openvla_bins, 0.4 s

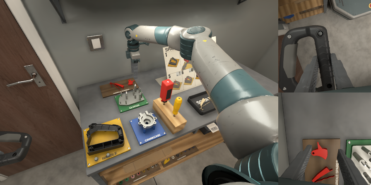R -31 -125 848, 1 73 68, 24 66 -71, 61. L -455 213 400, 0 71 70, 26 68 -69, 29. Base. Head -24 44. Camera 595, 0 -72 -70

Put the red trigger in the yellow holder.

110 149 145 128 136 135 121 128 128 128 128 128 128 0 128 128 128 128 128
